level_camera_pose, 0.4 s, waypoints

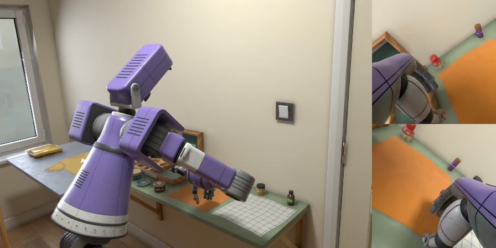R 29 680 1300, 0 100 0, 70 0 71, 39, tips 15 21 124, 21 74 125, 4 76 125, -12 77 122. L -81 565 1479, 0 100 0, -70 0 -71, 39, tips 15 -20 124, 21 -74 125, 4 -76 125, -12 -77 122. Base. Camera 730, -2 24 97, 100 6 0
R507670575500600500570500571039t500500500i500500500m500500500r500500500 L480641620500600500430500429039t500500500i500500500m500500500r500500500 B500500500

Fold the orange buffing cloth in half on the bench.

R507670575500600500570500571044t500497500i500502500m500501500 L474670608500600500430500429044t500503500i500498500m500500501
